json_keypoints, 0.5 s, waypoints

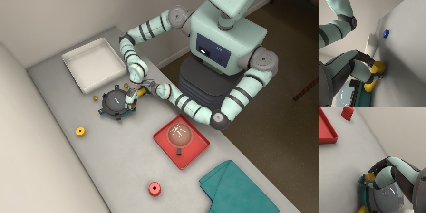R 532 -155 87, -1 1 -100, 99 16 -1, 18, tips 12 23 104, 19 54 105, 3 54 106. L 412 -214 24, 37 -39 -84, 18 92 -35, 25, tips 16 -20 104, 20 -58 105, 8 -58 105. Base. Camera 816 268 979, -37 -31 -88, -66 75 1
{"right": {"points": [533.5, -155.4, 207.1, 513.1, -157.7, 87.3, 551.1, -151.7, 86.9], "thumb": [12.4, 23.2, 104.3], "index": [18.5, 54.4, 105.2], "middle": [2.7, 54.1, 105.6]}, "left": {"points": [368.2, -166.6, 124.9, 416.2, -192.9, 15.7, 407.9, -234.5, 31.5], "thumb": [15.8, -20.2, 104.4], "index": [20.0, -58.2, 105.5], "middle": [8.3, -58.1, 105.4]}, "base": [0.0, 0.0, 0.000]}

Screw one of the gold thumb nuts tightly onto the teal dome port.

{"right": {"points": [533.3, -154.3, 207.1, 524.2, -147.4, 87.1, 543.4, -160.8, 87.1], "thumb": [14.5, 37.9, 100.2], "index": [16.9, 44.7, 102.2], "middle": [3.2, 47.4, 103.3]}, "left": {"points": [368.1, -166.6, 123.7, 414.4, -199.4, 16.9, 408.8, -227.5, 27.4], "thumb": [23.2, -71.7, 66.3], "index": [14.8, -20.2, 83.5], "middle": [3.9, -34.2, 94.4]}, "base": [-0.1, 0.0, 0.000]}
